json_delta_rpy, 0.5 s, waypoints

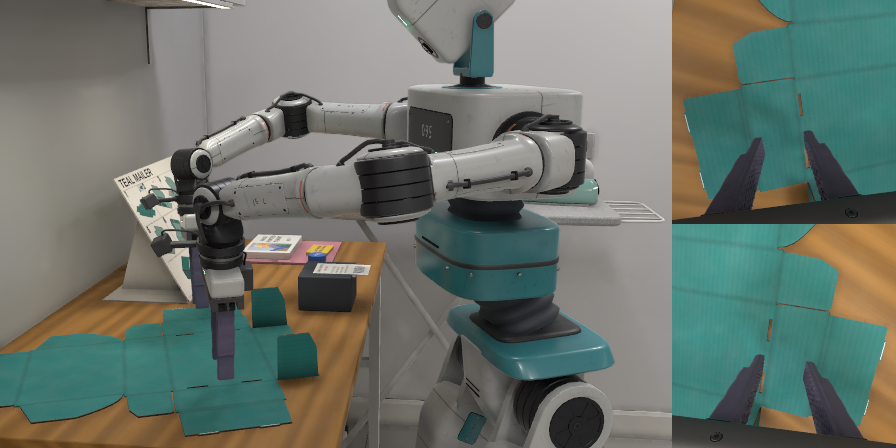R 521 -214 58, -1 16 -99, 3 -99 -16, 50. L 511 104 58, 0 -15 -99, 3 -99 15, 50. Base. Camera 611 1243 519, -23 -95 -21, -97 24 0

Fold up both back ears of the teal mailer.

{"right": {"position": {"x": 100.4, "y": -21.8, "z": -17.1}, "rotation": {"roll": -4.1, "pitch": -0.5, "yaw": -0.4}}, "left": {"position": {"x": 99.8, "y": 27.2, "z": -16.5}, "rotation": {"roll": 3.8, "pitch": -0.6, "yaw": -0.1}}}
